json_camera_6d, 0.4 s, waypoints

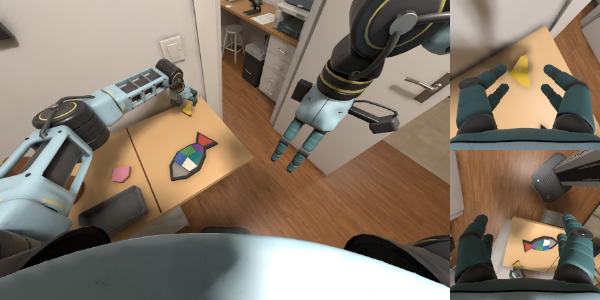R 162 -20 331, 0 53 85, -65 65 -40, 112, tips 19 -66 131, 19 66 131, -19 66 131, -19 -66 131. L -187 -235 721, -1 9 100, 100 -5 1, 56, tips 19 36 131, 19 -36 131, -19 -36 131, -19 37 131. Base. Camera 572, 0 -52 -85
{"right": {"position": [0.162, -0.020, 0.331], "rotation": [0.761, 0.550, -0.344, -0.649, 0.648, -0.398], "gripper": 0.112, "thumb": [0.019, -0.066, 0.131], "index": [0.019, 0.066, 0.131], "middle": [-0.019, 0.066, 0.131], "ring": [-0.019, -0.066, 0.131]}, "left": {"position": [-0.187, -0.235, 0.721], "rotation": [-0.056, -0.994, 0.094, 0.998, -0.055, 0.010], "gripper": 0.056, "thumb": [0.019, 0.036, 0.131], "index": [0.019, -0.036, 0.131], "middle": [-0.019, -0.036, 0.131], "ring": [-0.019, 0.037, 0.131]}, "base": [0.000, 0.000, 0.000]}

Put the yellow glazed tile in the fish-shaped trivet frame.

{"right": {"position": [0.162, -0.020, 0.331], "rotation": [0.761, 0.550, -0.345, -0.649, 0.648, -0.398], "gripper": 0.112, "thumb": [0.019, -0.066, 0.131], "index": [0.019, 0.066, 0.131], "middle": [-0.019, 0.066, 0.131], "ring": [-0.019, -0.066, 0.131]}, "left": {"position": [-0.194, -0.249, 0.751], "rotation": [0.137, -0.990, -0.006, 0.987, 0.137, -0.087], "gripper": 0.057, "thumb": [0.019, 0.037, 0.131], "index": [0.019, -0.036, 0.131], "middle": [-0.019, -0.037, 0.131], "ring": [-0.019, 0.037, 0.131]}, "base": [0.000, 0.000, 0.000]}
